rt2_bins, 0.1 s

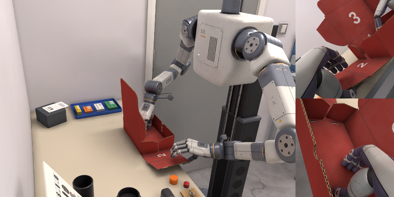R 321 -158 17, 1 0 -100, 71 70 1, 49, tips 15 15 124, 21 78 126, 4 78 125, -13 78 121, -28 80 109. L 277 113 38, 54 -36 -76, -63 43 -64, 48, tips 16 -14 124, 21 -77 125, 4 -78 126, -12 -79 122, -28 -80 109. Base. Camera 754 904 710, -34 -84 -41, -93 36 4

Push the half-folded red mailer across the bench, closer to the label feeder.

0 128 128 128 128 128 128 166 128 128 128 128 128 128 128 128 128 128 128 128 128 128 128 129 123 138 132 133 117 130 128 128 128 128 128 128 128 128 128 128 128 128 128 128 128 128 128 128
